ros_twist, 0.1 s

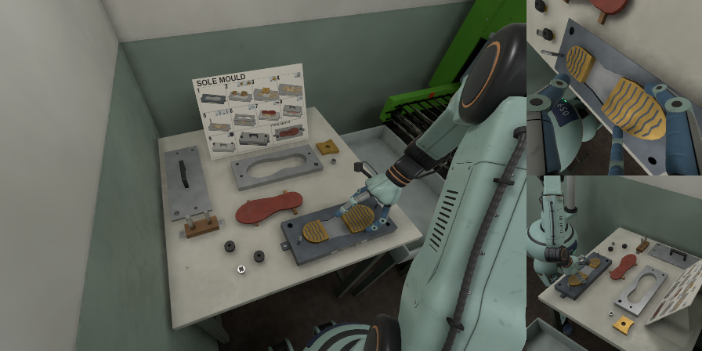R 304 -189 916, -2 53 -85, 2 -85 -53, 111, tips 0 -76 147, 46 32 151, -47 34 151. Base. Head -19 50. Camera 45 186 1526, 61 -21 -76, -32 -95 0

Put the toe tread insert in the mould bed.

twist: {linear: {x: 0.003, y: 0.002, z: 0.007}, angular: {x: 0.00, y: 0.00, z: 0.00}}
gripper: {position: 0.116}
thumb: {thumb_x: 0.000, thumb_y: 0.000, thumb_z: 0.000}
index: {index_x: 0.040, index_y: 0.020, index_z: -0.005}
middle: {middle_x: -0.038, middle_y: 0.006, middle_z: -0.001}
cmd_vel: {linear: {x: 0.000, y: 0.000}, angular: {z: 0.00}}
head: {pan: 0.00, tilt: 0.00}
